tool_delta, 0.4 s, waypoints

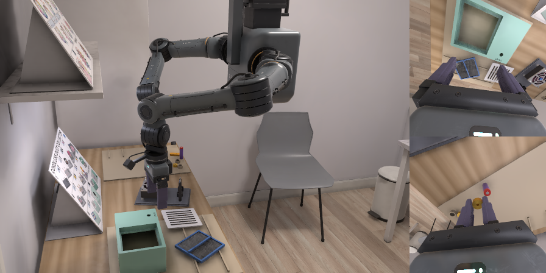R -219 726 1626, 0 100 0, -100 0 9, 23. L -133 615 1055, 0 100 0, -41 0 91, 94. Base. Camera 1653, 1 36 93, 100 -2 0

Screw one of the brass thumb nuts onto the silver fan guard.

R612500494500501452477 L500500500500500500500 B500500500
